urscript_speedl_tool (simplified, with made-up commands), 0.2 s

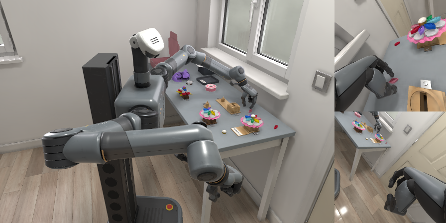R 149 554 481, -1 100 0, 79 1 61, 8, tips 17 29 108, 25 63 109, 6 44 75, -13 40 67. L 503 711 1322, -1 100 0, -83 0 56, 14, tips 17 -25 124, 25 -67 125, 6 -44 75, -13 -40 67. Base. Camera 757, -1 49 87, 100 1 0

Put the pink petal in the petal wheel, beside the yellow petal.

right: speedl(in_tool([0.000, 0.000, 0.000, 0.00, 0.00, 0.00]), a=5)
right: rq_move(235)
right: set_thumb([0.000, 0.000, 0.000])
right: set_index([0.000, 0.000, 0.000])
right: set_middle([0.000, 0.000, 0.000])
right: set_ring([0.000, 0.000, 0.000])
left: speedl(in_tool([-0.071, -0.053, 0.048, 0.00, 0.00, 0.00]), a=5)
left: rq_move(219)
left: set_thumb([0.000, 0.000, 0.000])
left: set_index([0.000, 0.000, 0.000])
left: set_middle([0.000, 0.000, 0.000])
left: set_ring([0.000, 0.000, 0.000])
set_base([0.000, 0.000, 0.00])
